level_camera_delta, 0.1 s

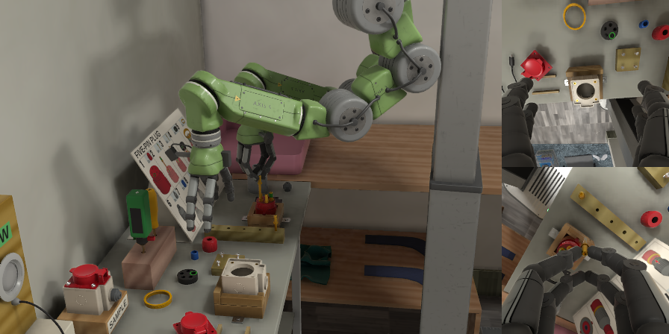R -12 640 1549, 0 100 -1, -89 -1 -46, 4, tips 18 -10 147, 18 10 147, -18 5 146, -18 -7 146. L -107 575 1199, 0 100 0, 29 0 96, 126, tips 18 74 147, 18 -74 147, -18 -74 147, -18 74 147. Base. Camera 1582, -1 37 93, 100 4 0

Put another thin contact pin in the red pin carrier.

R503487544501500499496t500507497i500490496m500491496r500508496 L500500500500500500500 B500500500
